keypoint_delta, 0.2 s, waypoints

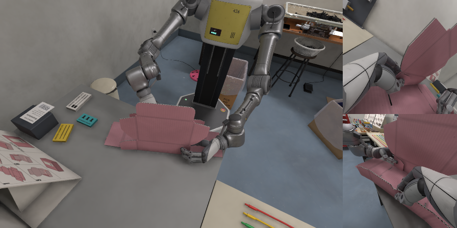R -2 635 541, 41 90 13, 20 4 -98, 0, tips 17 43 133, 23 58 135, 7 55 134, -11 51 130. L 94 636 392, -94 22 25, 27 6 96, 3, tips 18 -46 130, 24 -64 134, 6 -65 133, -11 -66 132. Base. Camera 1484, 5 74 67, 100 -6 0

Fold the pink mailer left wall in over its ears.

R502508500499500503499500503t499528486i498481491m499495497r501498500 L497501498500500497502500506t499495498i499503498m501500499r500499500 B500500500
